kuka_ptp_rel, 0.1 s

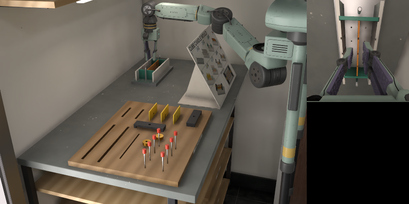R joints 41 116 -104 55 -61 93 -89, 856 -144 117, 0 0 -100, 98 20 0, 21. Torso joints 617. Base. Camera -81 1395 690, 47 -78 -42, -86 -51 -3

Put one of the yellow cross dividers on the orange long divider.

PTP_REL {A1 0.02, A2 -0.05, A3 0.00, A4 -0.09, A5 0.01, A6 0.01, A7 -0.09}
SET_base({forward -15.9, left 2.9, turn_left 2.30})
